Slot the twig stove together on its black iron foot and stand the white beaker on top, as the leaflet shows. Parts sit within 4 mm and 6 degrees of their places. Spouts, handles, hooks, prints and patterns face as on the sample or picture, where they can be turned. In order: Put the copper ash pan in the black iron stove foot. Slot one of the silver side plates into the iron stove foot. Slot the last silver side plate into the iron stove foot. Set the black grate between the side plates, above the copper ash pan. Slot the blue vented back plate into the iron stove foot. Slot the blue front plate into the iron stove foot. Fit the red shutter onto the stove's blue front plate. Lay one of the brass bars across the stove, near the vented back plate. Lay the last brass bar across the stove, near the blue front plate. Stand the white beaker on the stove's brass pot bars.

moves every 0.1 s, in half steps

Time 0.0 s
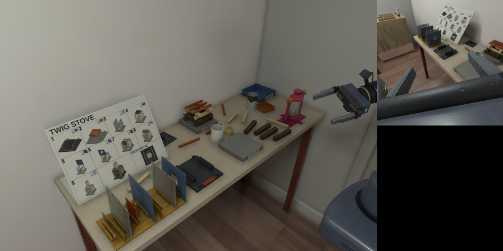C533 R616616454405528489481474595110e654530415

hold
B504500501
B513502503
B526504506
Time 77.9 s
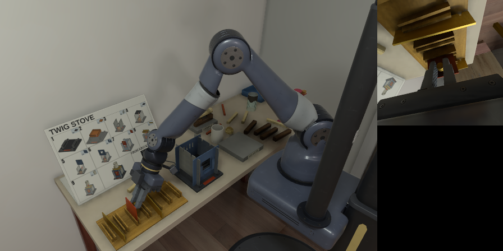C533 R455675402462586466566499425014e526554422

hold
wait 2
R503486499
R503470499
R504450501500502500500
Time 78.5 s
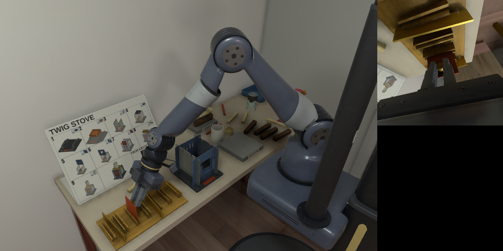C533 R455672402462586466566499425013e528552422

R508432502501504498500
R518414510500510492500
R531412516502518488500
R539426523504526489500
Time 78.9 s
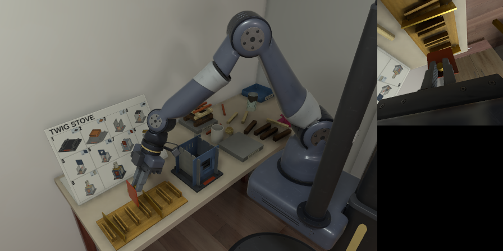C533 R458655404464588470559497419013e539542422

R546442527504530489500
R551458531504534489500
R553470531505536489500
R553478531505536491500
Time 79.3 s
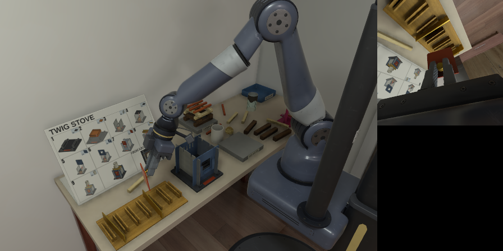C533 R467646410465592480540496408013e552533422

R553484531504536493500
R554488534506536495500
R554490534505536497500
R553492533505536497500
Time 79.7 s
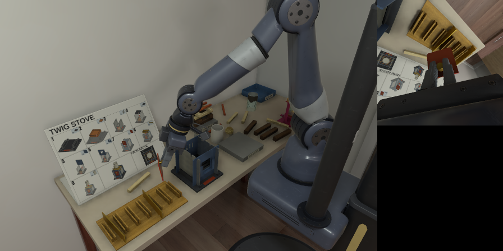C533 R481642418465594495510499401013e563528422

R553492531504538499500
R553490531506538502500
R554488534506538502500
R554490534505536504500
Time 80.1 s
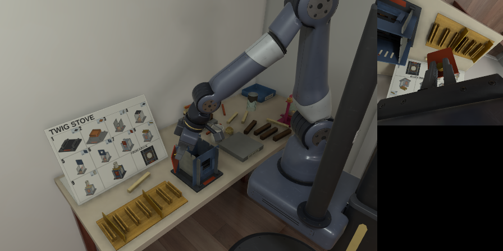C533 R492640424466593510482503402013e573525422

R553490533505536506500
R553490531502538507500
R553490531502538507500
R553492533504538508500
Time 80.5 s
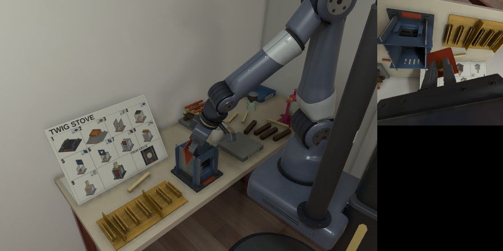C533 R503638431465591522455505411013e583523423

R553494533504536508500
R553502531502536507500
R551514531501536509500
R540534525501530509500
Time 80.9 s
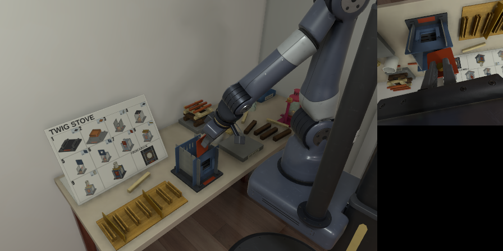C533 R513638437467589532435504424013e589523423

R532548518500522506500
R520546510501514504500
R509534505
R502518501
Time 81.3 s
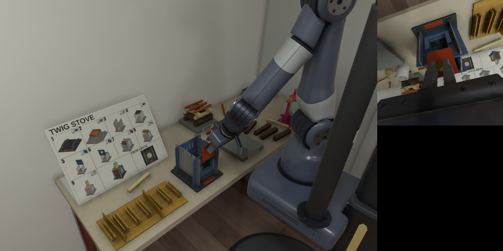C533 R519648440468587538425501434013e580524422

hold
R502498501
hold
R501500503
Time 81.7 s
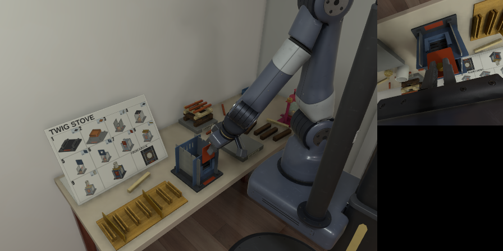C533 R519649440468587538425501434013e579524422

R498506506
R495514509
R495518509497500501500
R498520506
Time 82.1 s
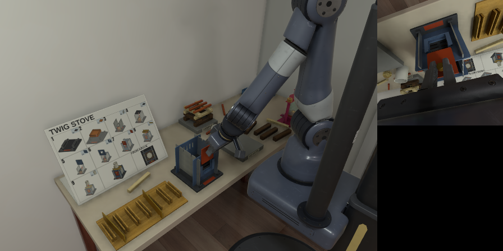C533 R518652442468587538425500434013e575525422

R499526502
R500534500
R502540501
R501542503
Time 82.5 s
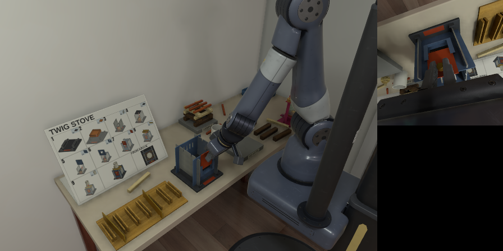C533 R518659442467587537425500434013e564528422

R501532503
R502522501
R503510499
hold
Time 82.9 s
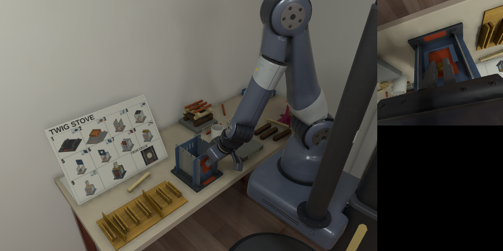C533 R518664442467586538425500434013e557531421

hold
R502502501498500499511
hold
hold
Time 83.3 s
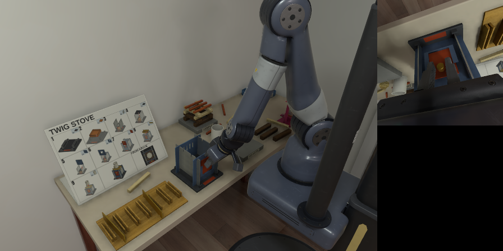C533 R518665442467587537425500434022e557531421

hold
R502496501
R505488497
R509476492
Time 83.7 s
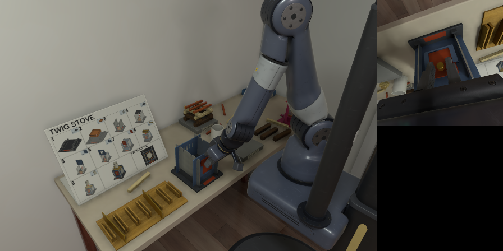C533 R518664442467587537425500434024e558530421

R512460483502498501500
R509450471500498500493
R481462459
R447482448497500497500
